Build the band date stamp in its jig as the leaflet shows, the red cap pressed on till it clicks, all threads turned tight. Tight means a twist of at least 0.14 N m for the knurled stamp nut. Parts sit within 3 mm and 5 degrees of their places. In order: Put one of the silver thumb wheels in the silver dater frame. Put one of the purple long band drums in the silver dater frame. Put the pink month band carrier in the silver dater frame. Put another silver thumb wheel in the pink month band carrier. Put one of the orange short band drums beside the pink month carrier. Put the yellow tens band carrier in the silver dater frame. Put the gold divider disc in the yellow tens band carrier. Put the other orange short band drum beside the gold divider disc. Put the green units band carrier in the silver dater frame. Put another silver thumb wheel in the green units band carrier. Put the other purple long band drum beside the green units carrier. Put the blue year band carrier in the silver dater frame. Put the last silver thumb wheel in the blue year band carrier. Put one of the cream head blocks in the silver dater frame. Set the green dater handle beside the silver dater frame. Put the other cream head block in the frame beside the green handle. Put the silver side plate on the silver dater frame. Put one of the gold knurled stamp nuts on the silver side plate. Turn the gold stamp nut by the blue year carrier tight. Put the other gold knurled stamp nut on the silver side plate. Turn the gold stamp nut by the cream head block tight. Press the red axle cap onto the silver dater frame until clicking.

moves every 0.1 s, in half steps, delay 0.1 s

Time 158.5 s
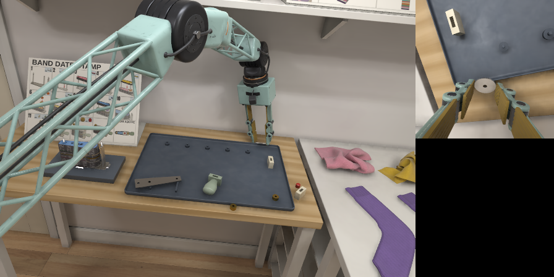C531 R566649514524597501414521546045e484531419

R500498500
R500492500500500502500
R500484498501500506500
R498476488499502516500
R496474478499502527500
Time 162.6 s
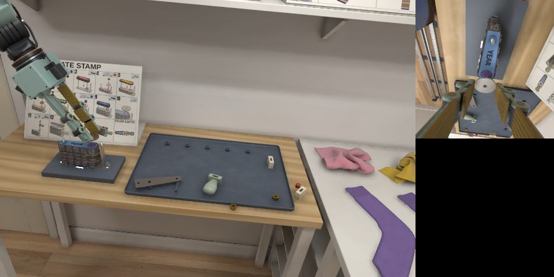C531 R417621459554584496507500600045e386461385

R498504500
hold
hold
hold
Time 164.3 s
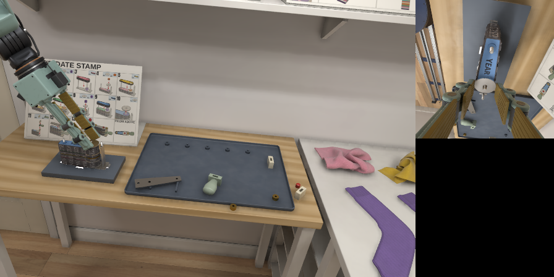C531 R416627460554584496507500600045e385464389

R500506500
hold
hold
R500502500500500500511
hold
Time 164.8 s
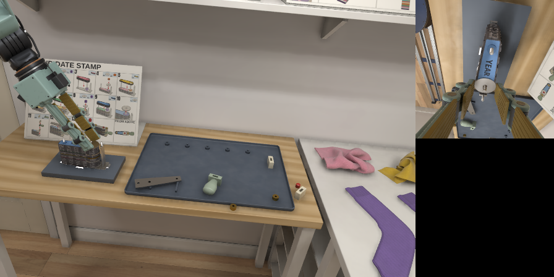C531 R416628460553584496507500600045e385464390

hold
hold
hold
hold
R498496500
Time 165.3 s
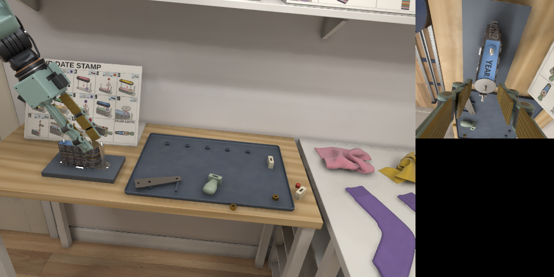C531 R416628460553584496507500600056e385465390

R492488499
R496480499
R512476498
R539480493500502502500
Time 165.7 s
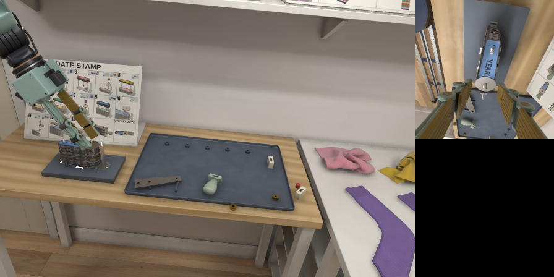C531 R416625460554584497507500600056e385463388

R567490488499502504500
R587498487499500506500
R599504487501500508500
R603504486502500510500
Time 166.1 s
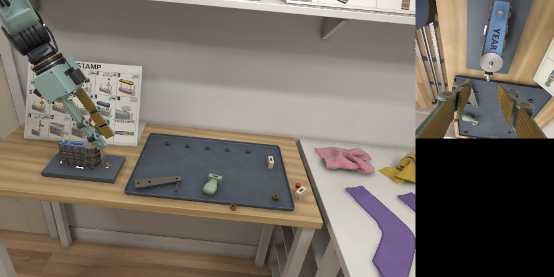C531 R434623457549587496508500600056e397460384

R604506490502500510500
R605506496501500508500
R606506502501498508500
R607508506502498510500
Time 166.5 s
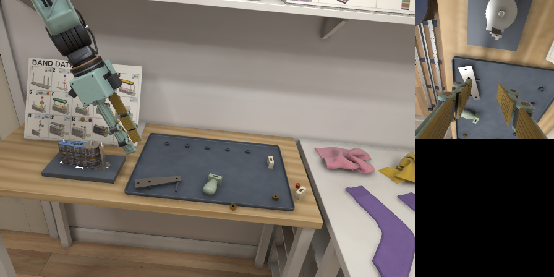C531 R454625456543590496508501600056e409458383

R603508508502500510500
R604508512502500510500
R604508516502500512500
R605506518504500511500
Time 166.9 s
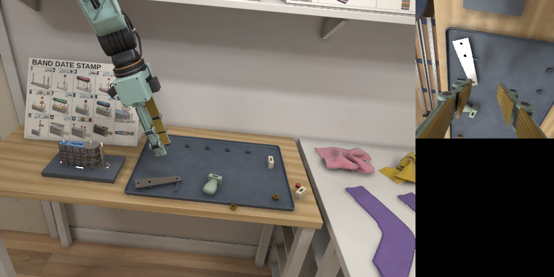C531 R480627458532595496508501600056e429461383

R603506521504500510500
R603506523504500510500
R604508524504498510500
R603508523504498510500
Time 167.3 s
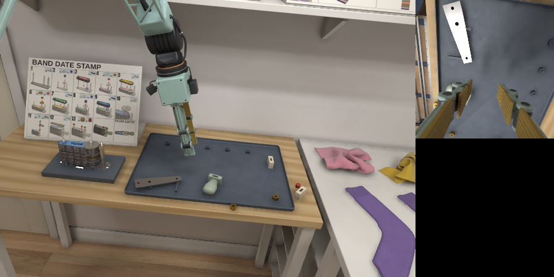C531 R499628462524597497508501600056e441465385

R604508524504500510500
R603508523504500510500
R604508524504500510500
R603508523504500510500
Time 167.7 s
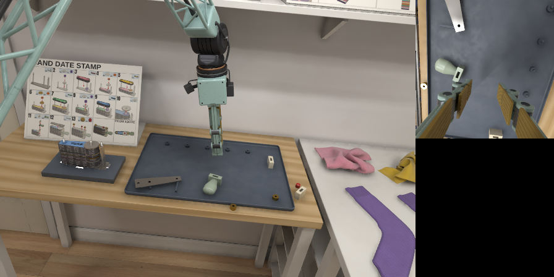C531 R524630468513599498507501600056e463477389

R603508523504500510500
R603510523503500508500
R602510525503500506500
R600512525503500506500
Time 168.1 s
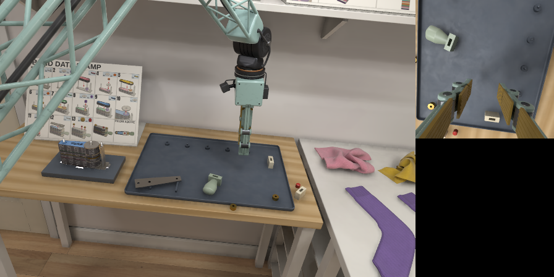C531 R544631472505600498507501600056e475486391

R598512524503500506500
R585514520503500504500
R568514515
R547514512504500499500
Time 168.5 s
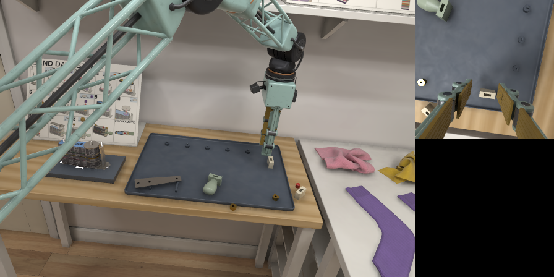C531 R564633477499600499507501600056e491503395

R530512509
R515510505
R505506503
R502504502
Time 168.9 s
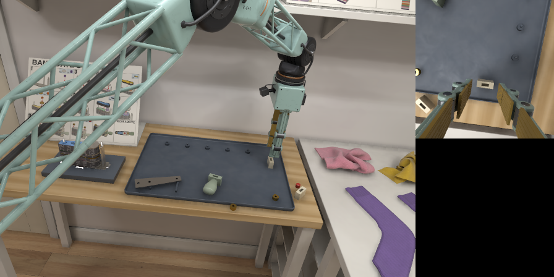C531 R570636478499600500507500600056e496510396

hold
R500500500
hold
hold
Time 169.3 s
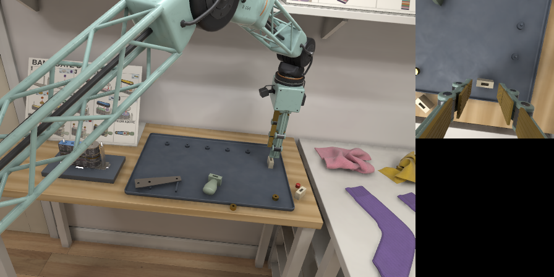C531 R570636478500600500507500600056e496509396

R500506500
R500516500
R500530500
R500538500
R500542502
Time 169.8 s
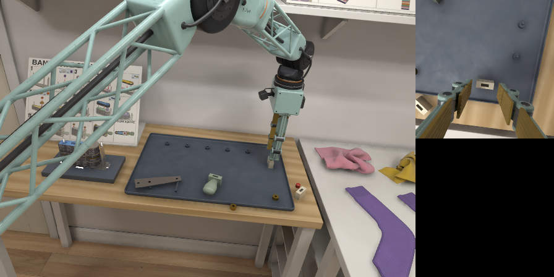C531 R570639478500600500507500600056e496511397

R500536502
R500526500
R500514500
R500508500
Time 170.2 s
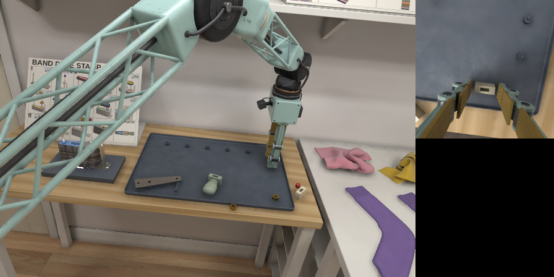C531 R570647479500600500507500600056e498514399

hold
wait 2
R500500500500500500476
hold
hold
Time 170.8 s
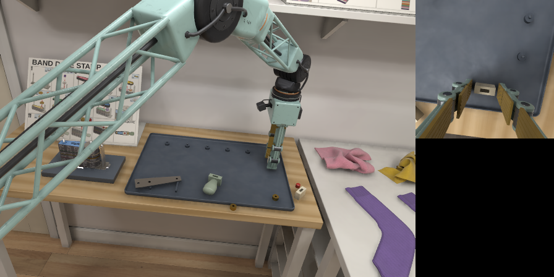C531 R570648479500600500507500600056e498514399

hold
hold
hold
R498494500
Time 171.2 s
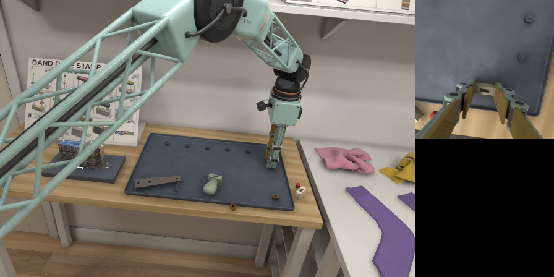C531 R570648479500600500507500600041e498514399

R494486499
R479480498
R454478494
R429474490
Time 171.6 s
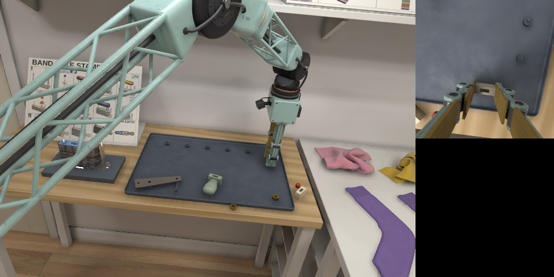C531 R567645478500600501507499600041e494509397

R408474488
R396474486
R392476484
R394476484
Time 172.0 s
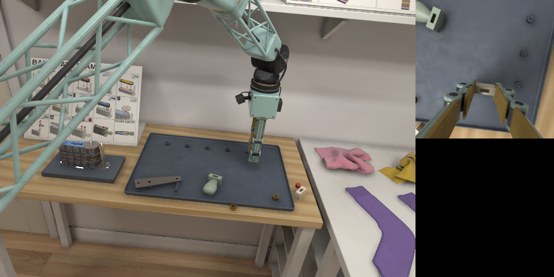C531 R549641476502600502507498600041e484497395

R394478486
R394478486
R394478486
R394478484
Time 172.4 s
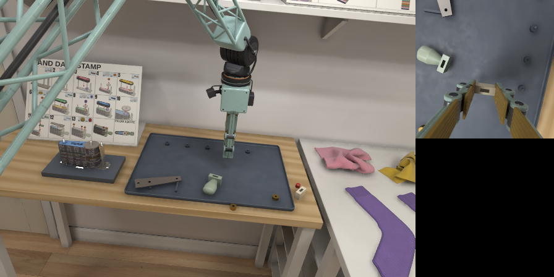C531 R523635472502600501507499600041e467481391

R394478486
R394478486
R394478486
R394478486
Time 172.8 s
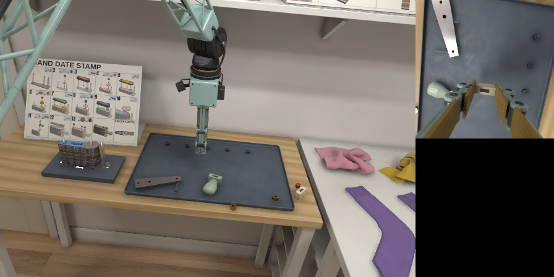C531 R503631469502600501507499600041e456473388

R394478486
R394478486
R394478486
R394478486
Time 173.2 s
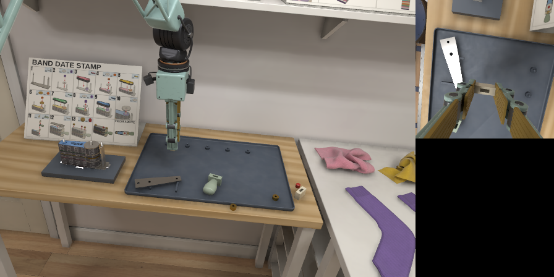C531 R477626466502600501507499600041e439463382

R394478488
R394478488
R394478486
R396482486
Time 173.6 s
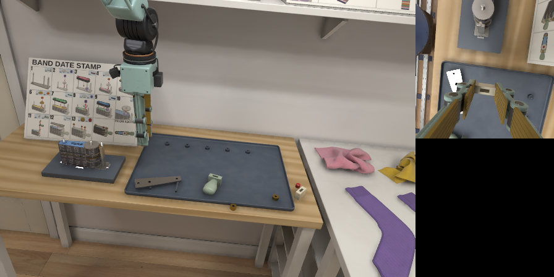C531 R457622463502600501507499600041e429458378

R398484487
R409488490
R428490492
R448498495
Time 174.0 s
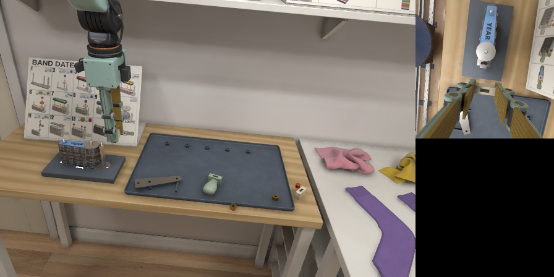C531 R435618460502600501507499600041e418454374

R467504498
R482504499
R492504499
hold
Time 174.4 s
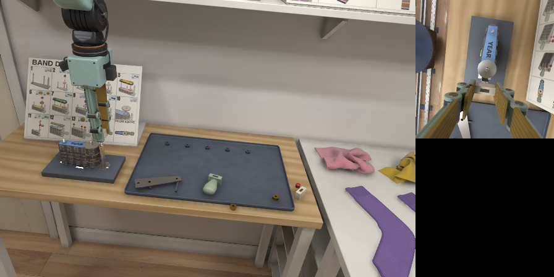C531 R427619459501600500507500600041e414453373

hold
hold
R498502500
R498506500
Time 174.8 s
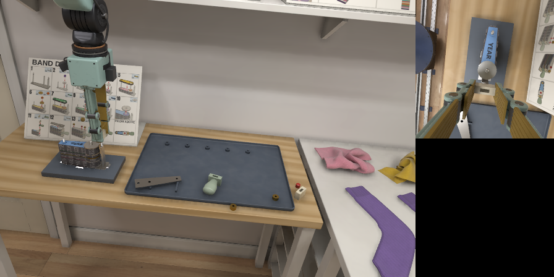C531 R427619459500600500507500600041e414453374

R500510502500502500500
R500510502
R500510500
R500510500
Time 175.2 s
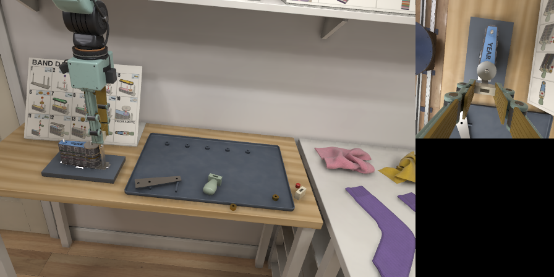C531 R426621459500600500508500600041e415454375

R500510500
R500510500
R500510500
R500510500
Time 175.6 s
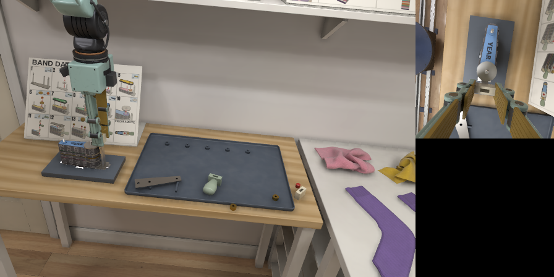C531 R427623459500600500508500600041e415455376

R500510500
R500510500
R500510500
R500508500
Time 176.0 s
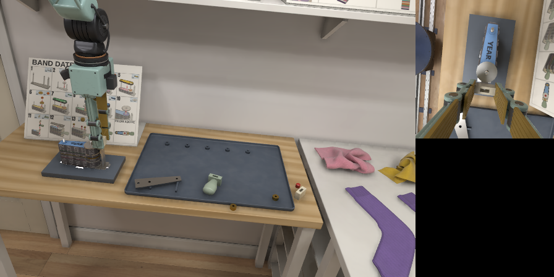C531 R427626459500600500508500600041e415456378

hold
hold
hold
R500510500
R500524500
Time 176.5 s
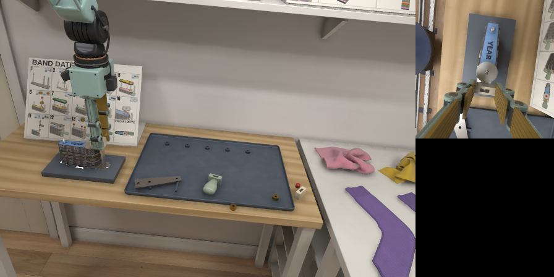C531 R427627459500600500508500600041e415456379

R500544500
R500558500
R500562500
R500556500
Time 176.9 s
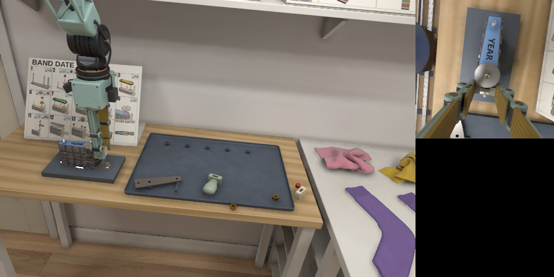C531 R427638459500600499508501600041e416462386

R500540500
R500526500
R500510500
hold
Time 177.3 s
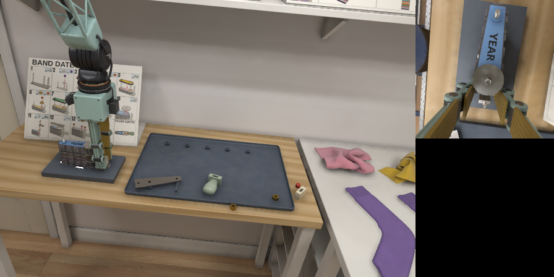C531 R427644459500600500508500600041e417464390

hold
R500502500500500500515
hold
hold
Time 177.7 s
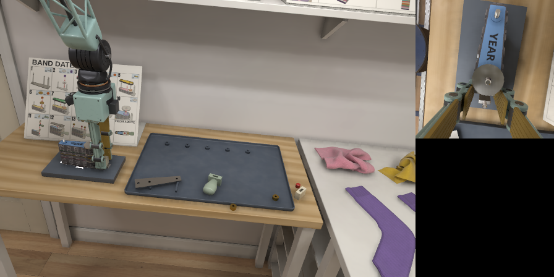C531 R427644459500600500508500600041e417464390

hold
hold
hold
R500494500
R502482500
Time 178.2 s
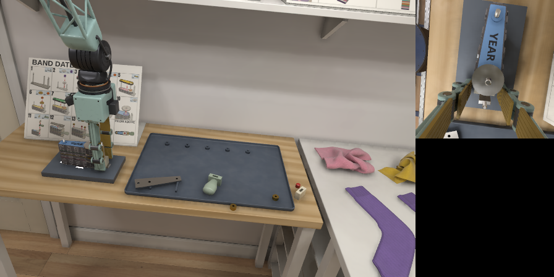C531 R427644459500600500508500600056e417464390

R512466498500504500500
R530452495500514500500
R554450493500526500500
R579458490498540500500
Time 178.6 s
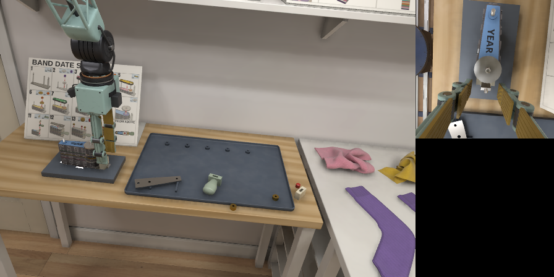C531 R433635458500600501518499598056e419460383

R598472489498552500500
R605484486498560500500
R605492486500566498500
R605498488500570498500
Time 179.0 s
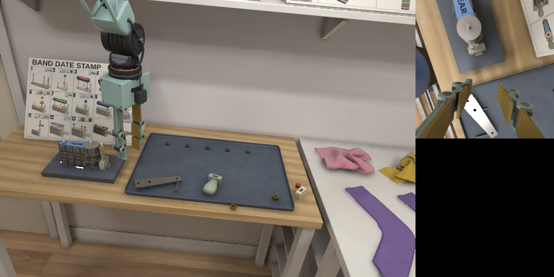C531 R455631455499600500558500581056e431459379

R605500486499574496500
R607502485497574496500
R605500486499574496500
R607500487499572496500
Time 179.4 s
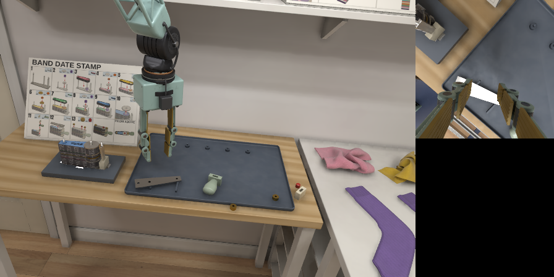C531 R475630453498600500590501544056e440461378

R605500486499570496500
R607504487499568496500
R605506486499560496500
R601506486499552496500
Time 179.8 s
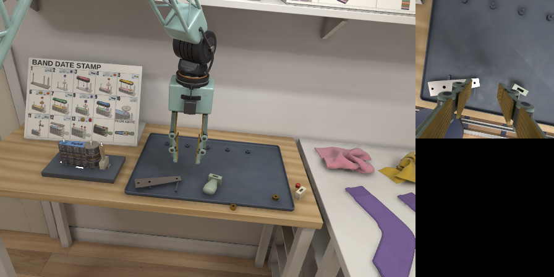C531 R500631449498600500599502488056e456465377

R587508489499540496500
R570512492499528496500
R546512494499516496500
R528514497499508494500
